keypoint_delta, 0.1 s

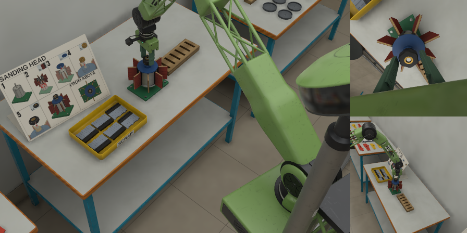R -85 1341 1490, 0 100 0, -59 0 80, 52. Base. Camera 1506, 2 76 66, 100 -3 0

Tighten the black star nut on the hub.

R500500500517499518483499482 B500500500
